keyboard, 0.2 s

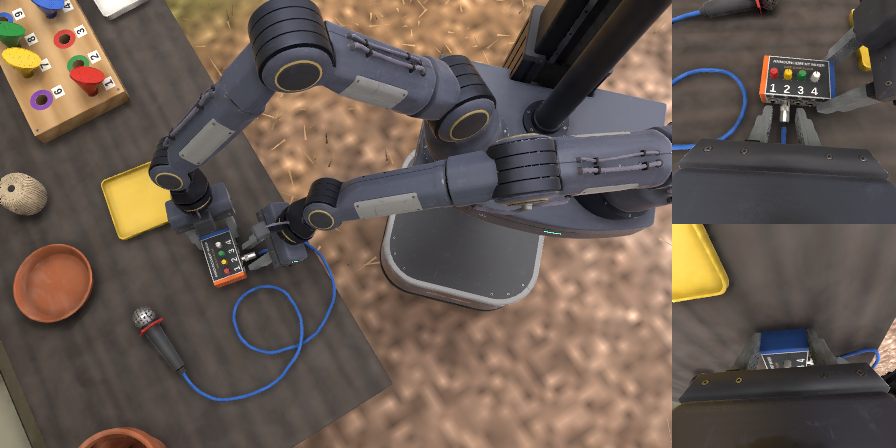R -238 1019 244, 12 94 -32, 94 0 34, 60. L -165 1015 206, -65 72 -24, -34 0 94, 32. Camera 1039, 0 97 26, 100 0 0

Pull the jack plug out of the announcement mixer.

R> x10 L> f1 x32
